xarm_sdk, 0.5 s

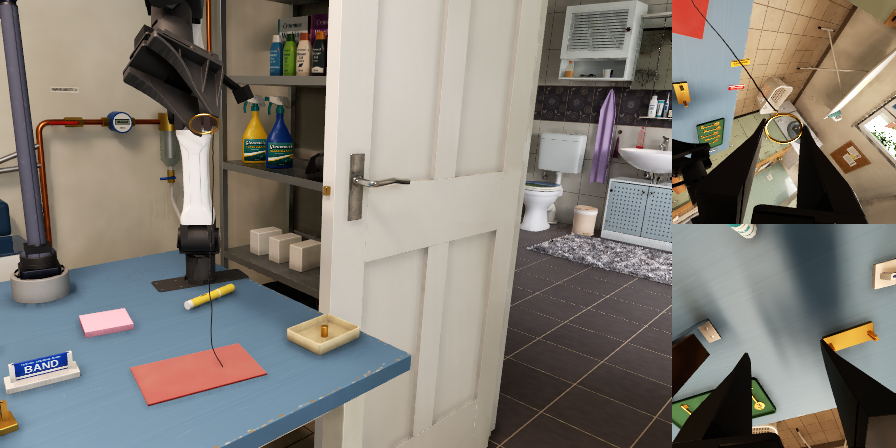R 389 -222 127, -2 -1 -100, 0 100 -1, 75. L 437 181 365, 71 -21 -67, 70 31 64, 39. Camera 1129 -68 403, -81 54 -24, 55 84 4
right.set_servo_cartesian([389.0, -221.7, 126.8, -179.4, -1.3, 179.9])
right.set_gripper_position(850)
left.set_servo_cartesian([436.8, 181.0, 365.0, 136.2, 21.7, 94.6])
left.set_gripper_position(441)

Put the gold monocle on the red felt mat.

right.set_servo_cartesian([389.0, -221.6, 126.8, -179.5, -1.3, 180.0])
left.set_servo_cartesian([440.9, 174.3, 268.3, 149.6, 16.7, 98.8])
left.set_gripper_position(432)
